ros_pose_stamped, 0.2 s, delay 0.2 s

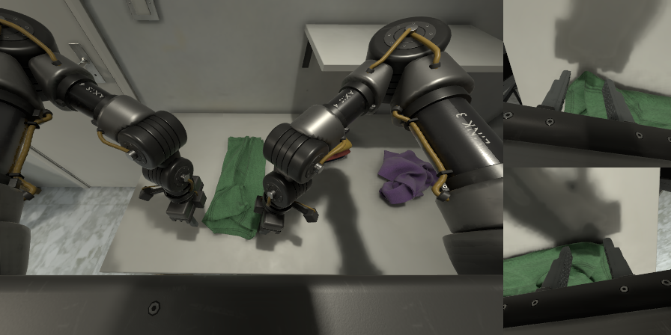R 298 -38 60, -3 15 -99, -99 14 5, 46. L 321 161 60, -6 -4 -100, 99 -14 -5, 47. Base. Head 0 54. Camera 123 0 573, 58 0 -81, 0 -100 0
right_pose: {position: {x: 0.2983, y: -0.0379, z: 0.0598}, orientation: {x: -0.651, y: 0.755, z: 0.067, w: 0.038}}
right_gripper: {position: 0.0455}
left_pose: {position: {x: 0.3205, y: 0.1607, z: 0.0601}, orientation: {x: -0.754, y: -0.656, z: 0.037, w: 0.004}}
left_gripper: {position: 0.0468}
base: {forward: 0.0000, left: 0.0000, turn_left: 0.000}
head: {pan: 0.000, tilt: 0.951}

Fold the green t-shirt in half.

right_pose: {position: {x: 0.2817, y: -0.0041, z: 0.0385}, orientation: {x: -0.651, y: 0.754, z: 0.064, w: 0.058}}
left_pose: {position: {x: 0.3085, y: 0.1304, z: 0.0382}, orientation: {x: -0.757, y: -0.652, z: 0.032, w: -0.015}}
head: {pan: -0.001, tilt: 0.949}
